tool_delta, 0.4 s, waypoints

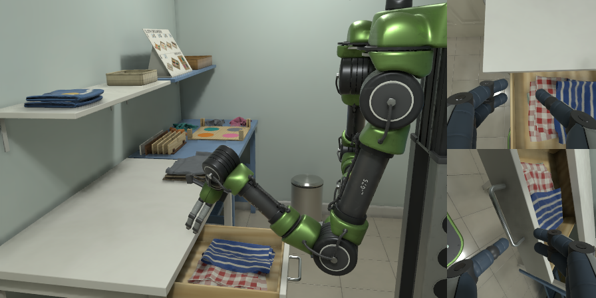R 260 664 1131, -74 65 15, -58 -74 35, 35, tips 0 -27 145, 12 26 146, -12 25 146. L -91 512 1023, -44 89 9, 30 6 95, 40, tips 0 29 146, 12 -28 147, -12 -28 147. Base. Camera 1451, -1 28 96, 100 3 0

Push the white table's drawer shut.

R502466510499505471501t500501500i500499500m500499500 L492430497501506505500t500500500i500501500m500500500 B500500500
